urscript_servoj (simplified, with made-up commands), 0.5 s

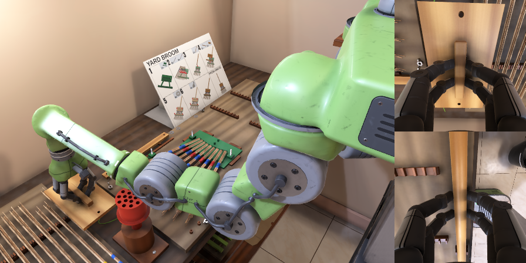R joints 49 -28 72 72 67 -156 -163, 311 -465 40, 0 0 -100, -100 0 0, 16, tips 18 -16 146, 18 16 146, -18 16 146, -18 -16 146. L joints 14 26 48 36 125 142 21, 610 330 94, 0 0 -100, 0 100 0, 12, tips 18 13 146, 18 -14 146, -18 -14 146, -18 13 146. Torso joints 653. Base. Camera -34 554 748, 52 -61 -60, -77 -64 -2
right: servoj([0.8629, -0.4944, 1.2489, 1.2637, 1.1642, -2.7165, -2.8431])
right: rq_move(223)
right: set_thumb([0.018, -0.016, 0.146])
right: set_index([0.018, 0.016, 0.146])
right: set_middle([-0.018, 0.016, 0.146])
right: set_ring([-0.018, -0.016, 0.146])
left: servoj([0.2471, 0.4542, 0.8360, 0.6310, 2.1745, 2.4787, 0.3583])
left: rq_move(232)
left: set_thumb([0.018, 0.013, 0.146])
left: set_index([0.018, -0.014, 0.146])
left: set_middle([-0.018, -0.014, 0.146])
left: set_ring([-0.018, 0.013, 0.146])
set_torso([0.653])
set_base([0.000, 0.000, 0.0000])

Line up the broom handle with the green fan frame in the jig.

right: servoj([0.7776, -0.4796, 1.3526, 1.1547, 1.1877, -2.7432, -2.7342])
right: rq_move(253)
right: set_thumb([0.018, 0.006, 0.136])
right: set_index([0.018, -0.013, 0.130])
right: set_middle([-0.018, -0.015, 0.129])
right: set_ring([-0.018, 0.015, 0.129])
left: servoj([0.2464, 0.4561, 0.8351, 0.6299, 2.1740, 2.4785, 0.3588])
left: rq_move(254)
left: set_thumb([0.018, -0.007, 0.136])
left: set_index([0.017, 0.016, 0.129])
left: set_middle([-0.018, 0.017, 0.128])
left: set_ring([-0.018, -0.017, 0.129])
